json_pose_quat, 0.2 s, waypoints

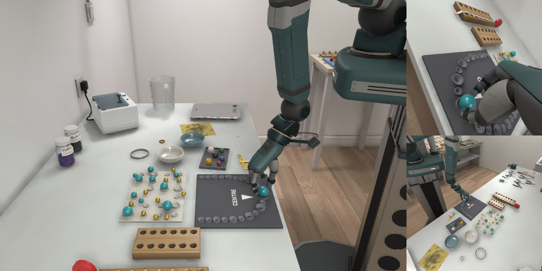R 291 284 37, -5 -5 -100, 66 75 -7, 14, tips 15 26 124, 15 67 126, 7 45 63. Camera 172 1036 570, 33 -83 -44, -93 -36 -1
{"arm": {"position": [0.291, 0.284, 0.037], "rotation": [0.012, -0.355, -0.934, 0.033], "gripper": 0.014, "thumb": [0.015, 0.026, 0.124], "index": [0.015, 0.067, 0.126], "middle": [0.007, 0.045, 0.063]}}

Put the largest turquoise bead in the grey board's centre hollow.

{"arm": {"position": [0.291, 0.284, 0.035], "rotation": [0.013, -0.354, -0.935, 0.032], "gripper": 0.000, "thumb": [0.016, 0.035, 0.123], "index": [0.016, 0.057, 0.123]}}
